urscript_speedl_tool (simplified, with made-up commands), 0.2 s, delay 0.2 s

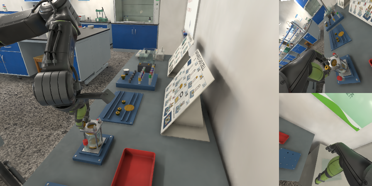R -298 44 40, 0 100 0, 90 0 -44, 96, tips 15 -12 123, 21 106 124, 4 106 125, -13 107 122, -28 104 102. L -180 331 407, -11 99 8, 8 9 -99, 10, tips 15 -33 124, 24 -59 125, 7 -59 125, -10 -43 56, -22 -42 50. Base. Camera 467, 1 48 88, 100 -1 0

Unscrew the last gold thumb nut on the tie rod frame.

right: speedl(in_tool([0.000, 0.000, 0.000, 0.00, 0.00, 0.00]), a=5)
right: rq_move(0)
right: set_thumb([0.000, 0.000, 0.000])
right: set_index([0.000, 0.000, 0.000])
right: set_middle([0.000, 0.000, 0.000])
right: set_ring([0.000, 0.000, 0.000])
right: set_little([0.000, 0.000, 0.000])
left: speedl(in_tool([0.001, -0.001, 0.003, 0.00, 0.00, -0.03]), a=5)
left: rq_move(194)
left: set_thumb([0.000, 0.024, 0.002])
left: set_index([0.001, -0.028, 0.001])
left: set_middle([0.000, -0.031, -0.001])
left: set_ring([0.001, 0.006, 0.011])
left: set_little([-0.002, 0.005, 0.005])
set_base([0.000, 0.000, 0.00])
